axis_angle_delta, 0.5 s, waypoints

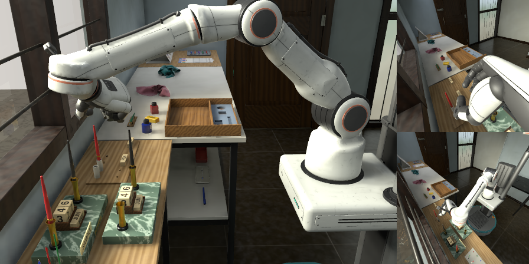R 729 -67 246, 43 -52 -74, -73 -68 5, 12, tips 24 43 155, 25 91 157, 9 62 105, -14 57 94, -30 56 84. Base. Camera 458 903 592, -2 -92 -39, -100 2 -1

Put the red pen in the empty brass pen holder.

position: 2.7 -8.1 -10.1; rotation: -0.94 0.22 0.25 1.1; gripper: 1.1; thumb: 0.0 0.0 0.0; index: 0.0 0.0 0.0; middle: 0.0 0.0 0.0; ring: 0.0 0.0 0.0; little: 0.0 0.0 0.0
